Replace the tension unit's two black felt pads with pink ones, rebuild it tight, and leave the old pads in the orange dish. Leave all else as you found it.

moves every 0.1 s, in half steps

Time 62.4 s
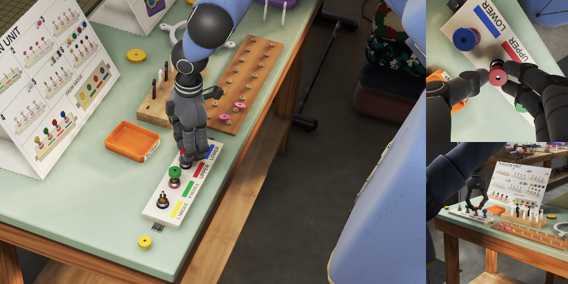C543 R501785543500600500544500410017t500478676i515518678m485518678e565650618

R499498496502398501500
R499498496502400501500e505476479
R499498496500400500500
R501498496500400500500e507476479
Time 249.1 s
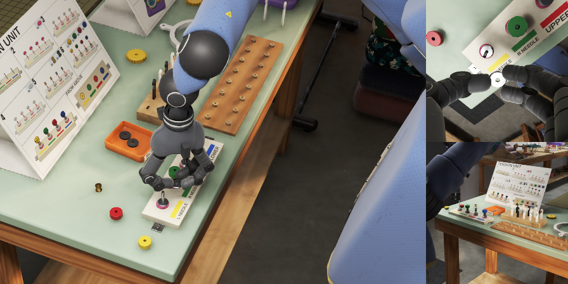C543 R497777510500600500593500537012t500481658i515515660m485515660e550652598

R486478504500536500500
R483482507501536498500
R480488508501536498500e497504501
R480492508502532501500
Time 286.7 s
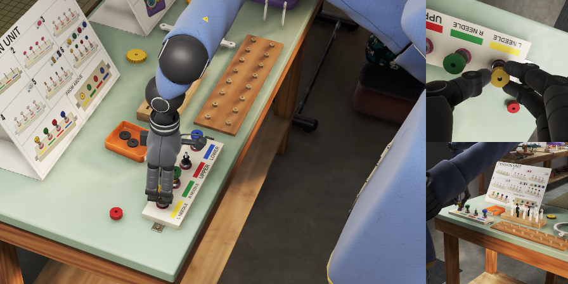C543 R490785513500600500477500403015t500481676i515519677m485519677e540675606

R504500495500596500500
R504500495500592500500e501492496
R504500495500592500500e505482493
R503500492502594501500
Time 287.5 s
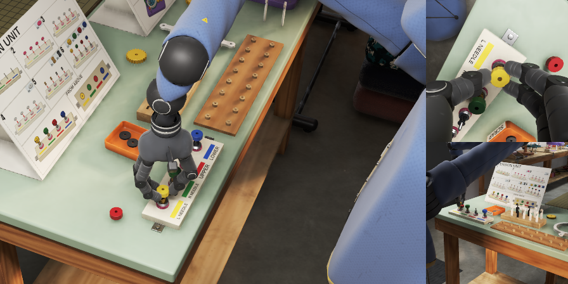C543 R491785512500600500401500484015t500482676i515519677m485519677e539678607

hold
Rm500493498
R499498497t500503499i500498500m500497499e501494496
R497498497t500499500i500501500m500501500e505484493
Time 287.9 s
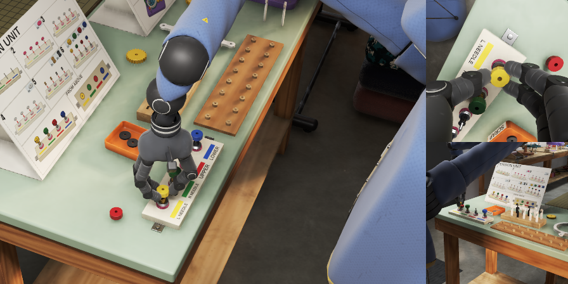C543 R491785512500600500401500485015t500481676i515519677m485519677e539677606

Rt500498500i500502500m500502500e507478492
R499498497500496500500t500498500i500504500m500503500e507476492
R498498499500468500500t500497500i500505500m500504500e509474493
R498498499500430500500t500494499m500505500
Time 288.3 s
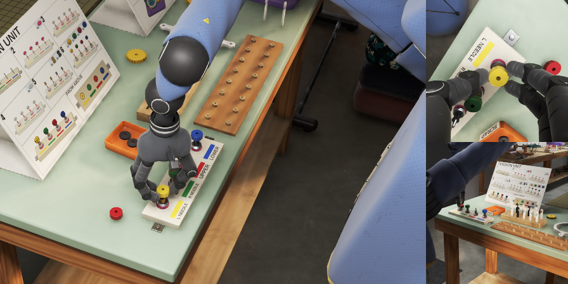C543 R490785512500600500405500469024t500477677i515523677m485523677e541671604

R501498498500408500500t500494500m500503501e510476491
R501496498500400500500t500496500i500502501
R501498498500400500500e510470489
R499498497500398500500
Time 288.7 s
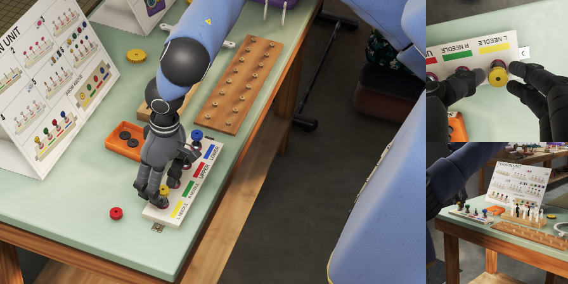C543 R490785512500600500442500419031t500472676i515525678m485525678e543665602

R499498497500398500500
R499498497500402500500e509474486
R499498497500408500500m500501500
R501498498500412500500e504490495
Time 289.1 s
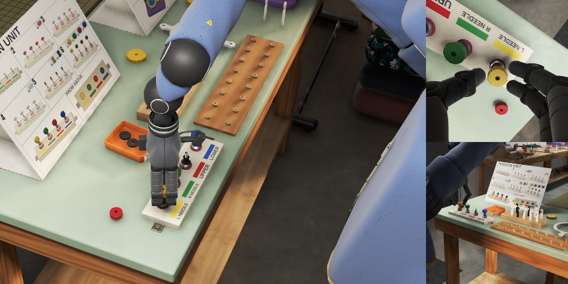C543 R490785512500600500510500400031t500472676i515526678m485525678e545659598

R501498498500410500500
R500498500500404500500
R499498497500400500500e511472481
R500498494500400500500
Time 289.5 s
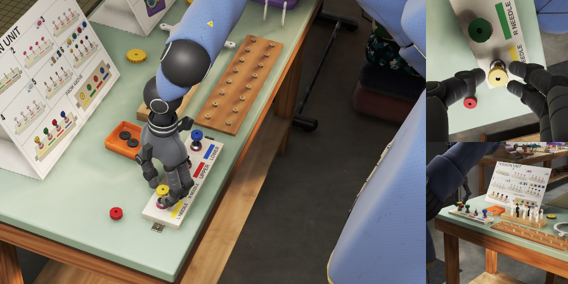C543 R489785512500600500577500437031t500472676i515526678m485526678e546655596

R499496496500400500500e512468477
R501498496500398500500
R501498496500400500500e512468477
R501498496500400500500
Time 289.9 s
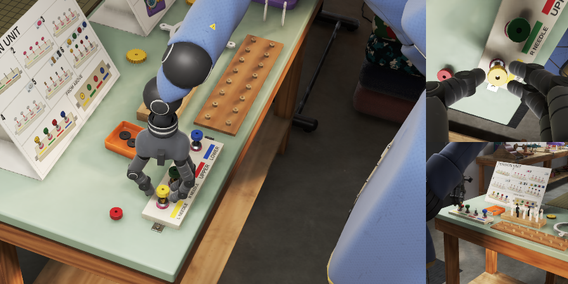C543 R490785512500600500600500497031t500472676i515526678m485526678e549648590

R501498498500400500500e515470476
R501498496500400500500
R503498497500396500500e515468471
R501496496498394499500
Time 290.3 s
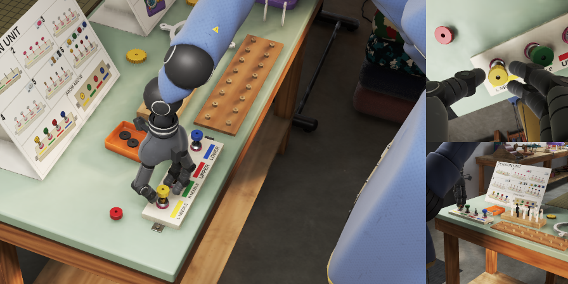C543 R490785512500600501569499573031t500472676i515526678m485526678e552641583

R501498498498396499500e515470469
R501498498499396502500
R503498497499396502500
R503498499500396500500e515472465
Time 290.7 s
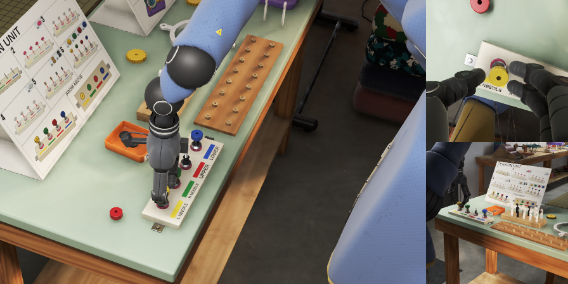C543 R490785511500600500499500600031t500472676i515526678m485526678e556634576

R503498499500394500500
R503498499500394500500
R503498499500400500500e514478460
R502498501500436500500
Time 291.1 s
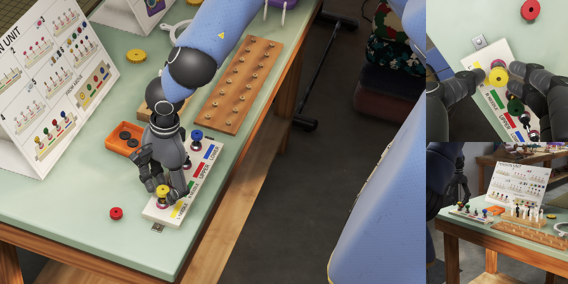C543 R490785512500600500432499573031t500472676i515526678m485526678e560628567

R502498501500474500500
hold
hold
Rt500503500i500496500m500497500
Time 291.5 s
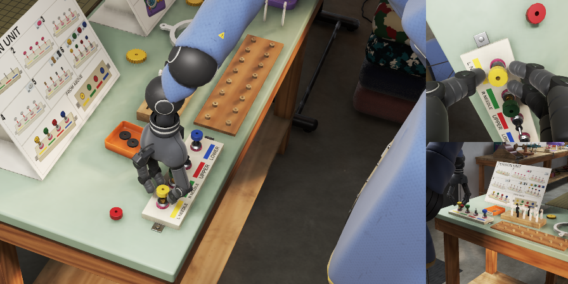C543 R490785512500600500428500570031t500472676i515526678m485526678e560627566

R501496498500502500500t500505500i500495500m500495500
Ri500495500
Rt500505500i500495500m500495500
Rt500505500i500495500m500495500
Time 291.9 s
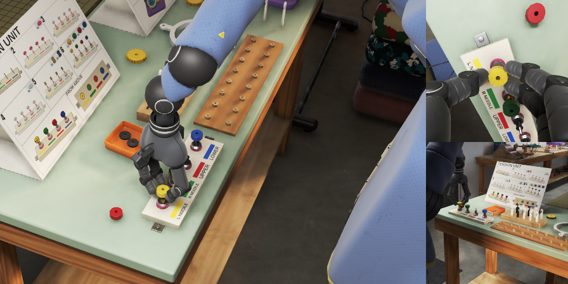C543 R490785512500600500429500570020t500477677i515520678m485520678e560627566

R501498498500502500500t500499500i500494500m500495500
Ri500499500m500495500
Rt500503499i500497499m500499500
Rt500508498i500496498m500498499
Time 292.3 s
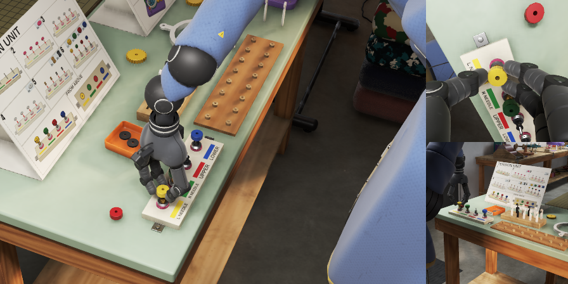C543 R490785512500600500430500571019t500476677i515518679m485518679e560627567

R503498497500508500500t500511497i500493498m500496498
R501498496500544500500i500493497m500494497
R501498498500582500500t500510497i500492497e484524533
R501498498500600500500i500491496m500492497
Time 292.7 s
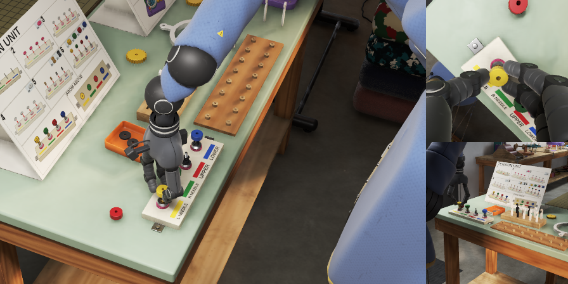C543 R490785512500600500462500593016t500479677i515518678m485518678e559630570

R501498498500604500500i500492497
R501498498500604500500t500510496e480532539
R501498498500604500500m500493498
R501498498501604498500
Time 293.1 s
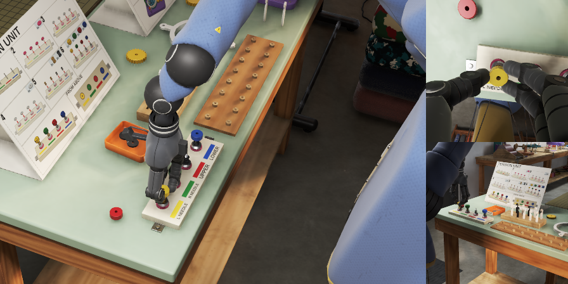C543 R490785512500600499537501593016t500479676i515518678m485517678e555636579

R501498498501604498500e480534531
R501498498502604501500
R501498498502602501500
R501498498500604500500
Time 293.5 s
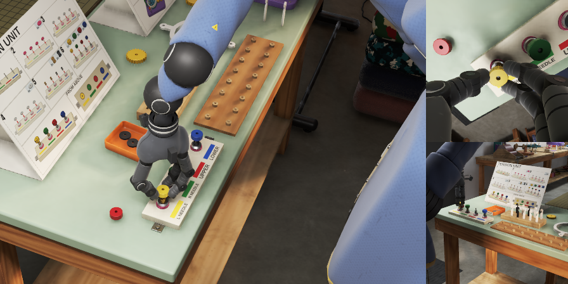C543 R489785512500600500591500542016t500479676i515518678m485517678e552643586

R501498498500604500500e484536528
R503498499500604500500
R503498499503604499500
R503498499501602498500e483534524
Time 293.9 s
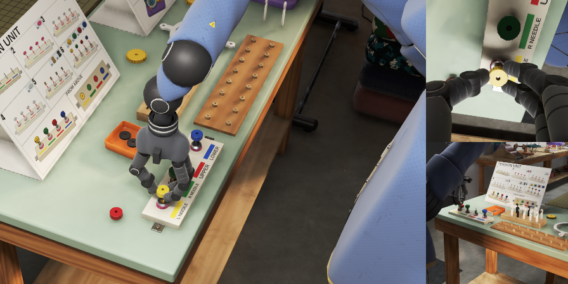C543 R489785512500600500594500467016t500479676i515517678m485517678e549650593

R501498498500600500500
R503498499500598500500
R503498499500600500500e487534519
R501498498501600498500
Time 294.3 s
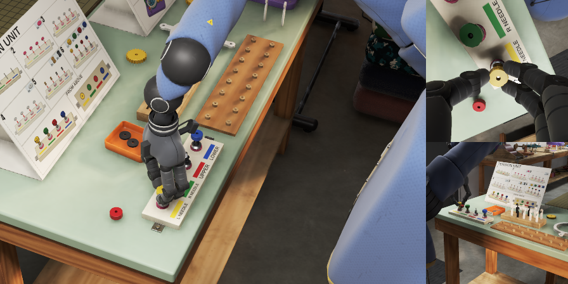C543 R490785513500600500548500413016t500479676i515517678m485517678e546657598

R503498497503600499500
R503498499500600500500e488534517
R501498496500600500500
R503498497500600500500
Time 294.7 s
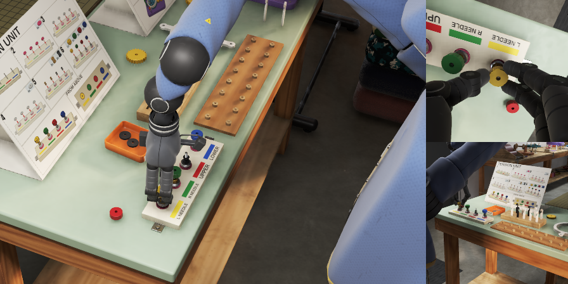C543 R490785513500600500478500403016t500479676i515517678m485517678e544664602

R501498496502600501500e487532512
R501498496502600501500
R501498496500600500500e490530511
R501498498500600500500
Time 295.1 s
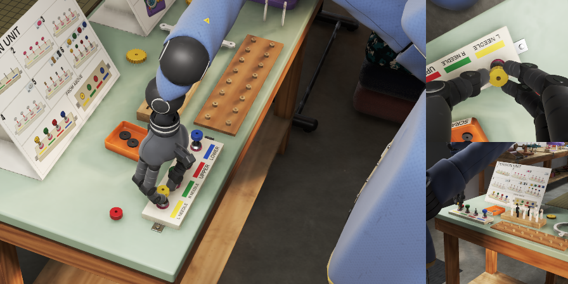C543 R490785512500600500424500435016t500479676i515517678m485517678e541670604

R501498496500596500500
R501498498500566500500e494520506
R501498498
hold
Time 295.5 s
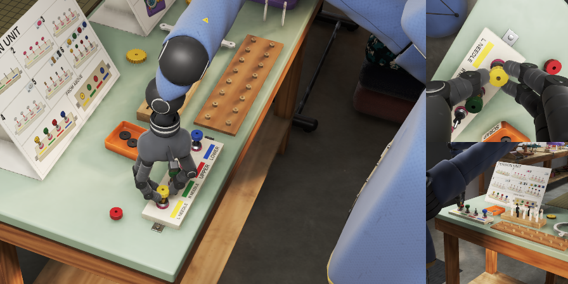C543 R490785512500600500402500478016t500479676i515517678m485517678e540674606

R501498498500500500500
hold
Rt500508497i500494498
Rt500503499i500497499m500497499e501494496
Rt500499500i500501500m500501500e505482491
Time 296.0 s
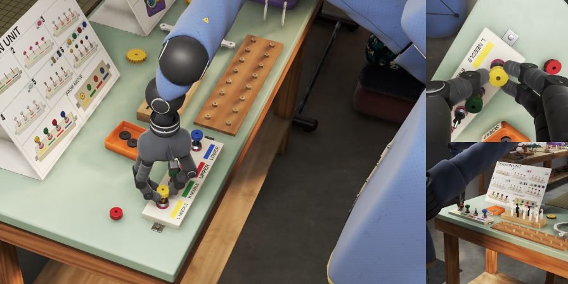C543 R490785512500600500402500478017t500479676i515518678m485518678e540673606

R501498498501498498500t500498500i500502500m500502500e508476490
R501498498501496498500t500497500i500503500m500503500e508476490
R501496498500466500500t500496500i500504500m500504500e508476490
R500498500500428500500t500496500i500507500m500507500
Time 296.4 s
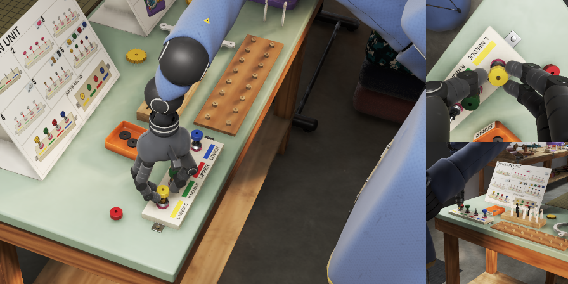C543 R490785512500600500408500462024t500475677i515522678m485521678e542668603

R500498500500406500500m500505500e510474491
R499498497500400500500i500503500
R501498498500400500500e512470485
R501498498498406499500
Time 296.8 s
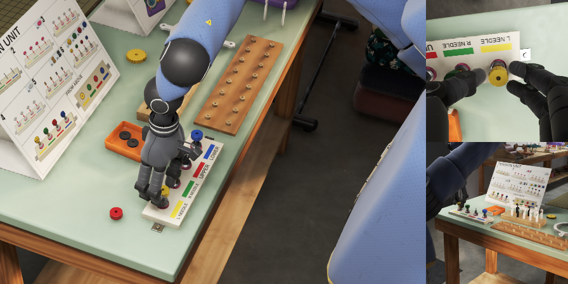C543 R490785513500600500448500414030t500473676i515526678m485525678e544661600

R499496497498410499500
R499498497500412500500e502490494
R499498497500408500500
R501500498500404500500
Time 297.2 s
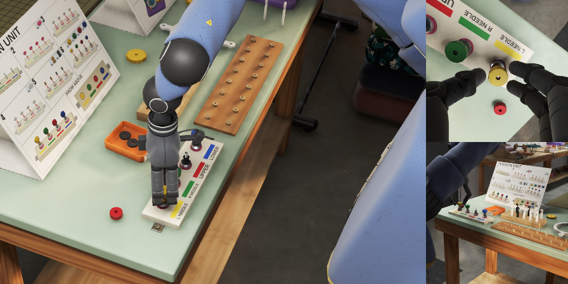C543 R490785513501600500522500402030t500473676i515526678m485525678e545658598

R501498496499402502500e513470481
R499498496499400502500
R499496496500400500500
R499498496500400500500e511470476
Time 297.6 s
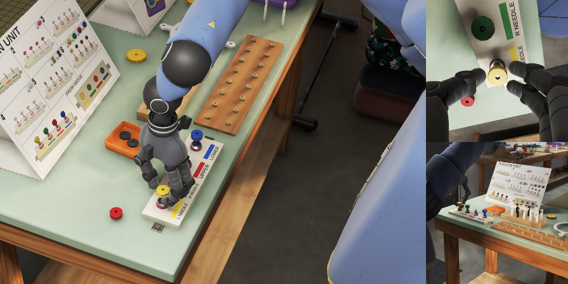C543 R489785512500600500582500442030t500473676i515526678m485525678e548651593

R501498498500398500500
R501498498500398500500e514468473
R501498498500396500500
R501498496498396499500e515468469
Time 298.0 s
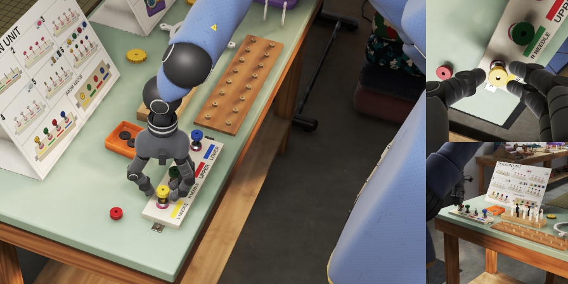C543 R489785512500600500600500505030t500473676i515526678m485525678e551644587

R503498497498396499500
R501496496499396502500
R501496496499396502500e516470467
R503498499500396500500
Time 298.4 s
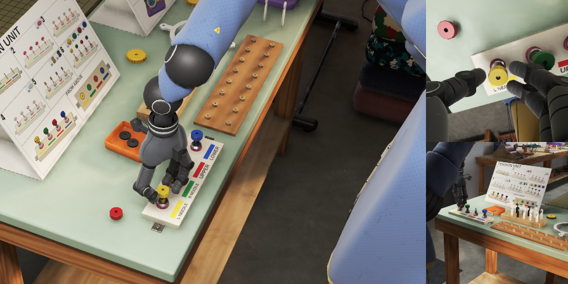C543 R490785512500600500561500579030t500473676i515526678m485525678e555637579

R503498499500396500500
R503498499498396499500e515474463
R503498499498396499500
R503498499500396500500
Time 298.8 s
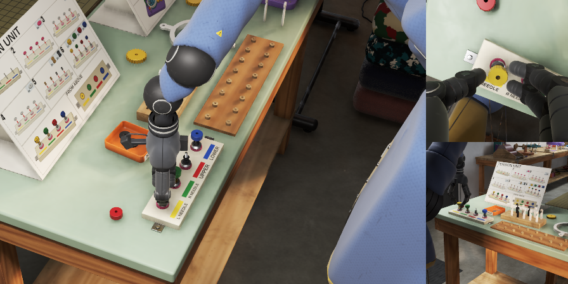C543 R490785512501600500498500600030t500473676i515526678m485525678e558630571

R503498499500396500500e513476458
R501496498500396500500
R501498498497408501500
R503500499498448499500
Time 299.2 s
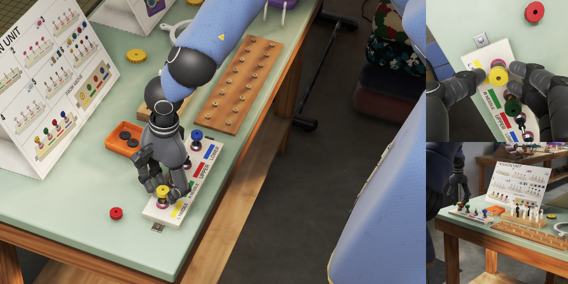C543 R490785512500600500428500569030t500473676i515526678m485525678e562625562

R502498501500484500500
hold
hold
Rt500505500i500495500m500495500
Re492510516
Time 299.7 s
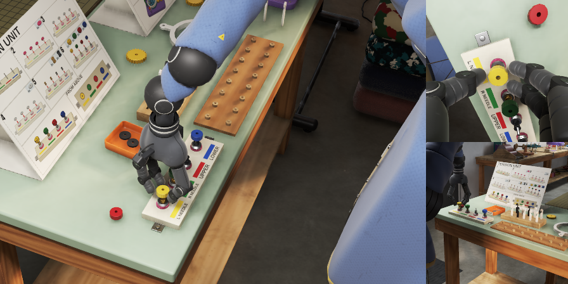C543 R490785512500600500426500568029t500474676i515525678m485525678e562625561

Rt500505500i500495500m500495500e489514526
Rt500505500i500495500m500495500e489516526
R501498498500502500500t500499500i500495500m500495500
Rt500499500i500499500m500495500
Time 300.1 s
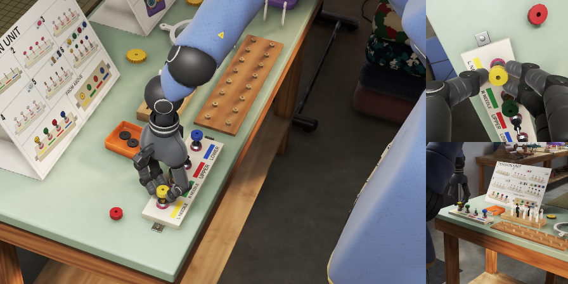C543 R490785512500600500427500568020t500477677i515520679m485519678e561627566

Rt500504499i500498499m500499499
Rt500509497i500496498m500497498
R501500496500502500500t500511496i500494497m500495497
R501500498500508500500t500508497i500495498m500495498
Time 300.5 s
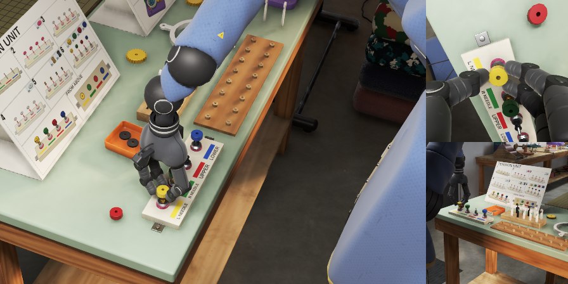C543 R490785512500600500427500569018t500478676i515519678m485519678e560627566

R501498498500544500500
R501498498500582500500i500494499
R499498497500600500500t500508497i500494498m500494498
R499498497502602501500t500509497i500493498m500493498e481528536
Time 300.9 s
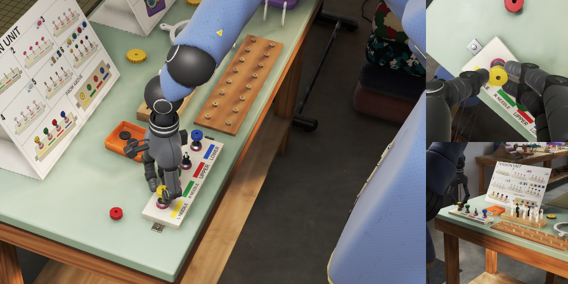C543 R490785512500600499469501595018t500478676i515519678m485518678e558631573

R501498498502604501500t500511497
R499498497502604501500i500493498
R500500500500604500500e481534536
R500500500500604500500
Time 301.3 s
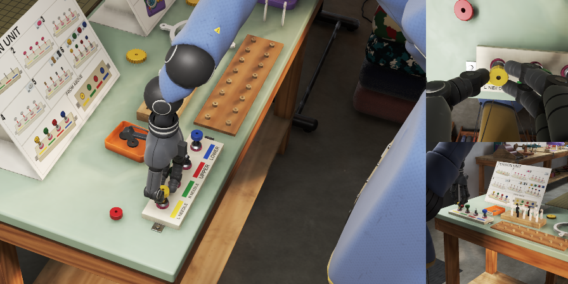C543 R490785512500600500534500594017t500479677i515519678m485518678e554638581

R500498500501604498500
R500500500501604498500e480536531
R501500498502604501500
R503498499502604501500
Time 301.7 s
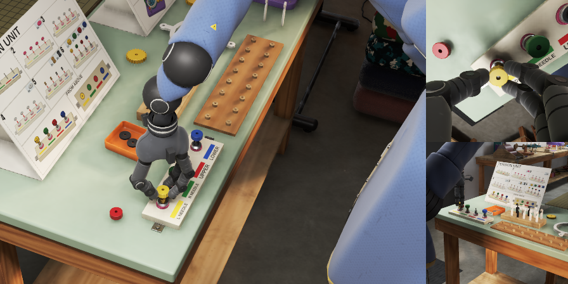C543 R489785512500600500594500535017t500479677i515519678m485518678e551644588

R502500501501602498500e484538528
R502500501501602498500
R503500499502602501500
R503500499502602501500e484534522
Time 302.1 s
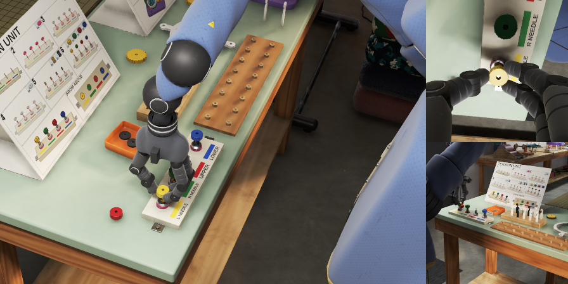C543 R489785512500600500592500461017t500479677i515519678m485518678e548652594

R504500499501600498500
R503500499501598498500
R503500499500598500500e487534519
R505500498502592501500e495512507
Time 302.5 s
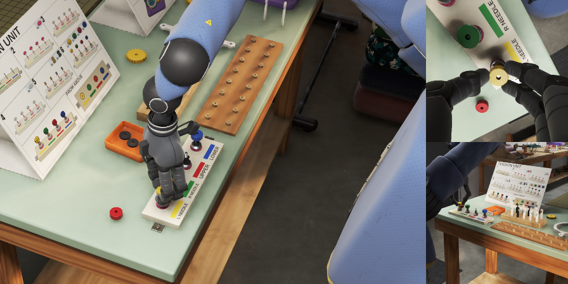C543 R489785512500600500543500410017t500479677i515519678m485518678e545659599

R505500498501590498500e496510505
R503500497501592498500
R503500497500596500500
R503500497500598500500e488534517
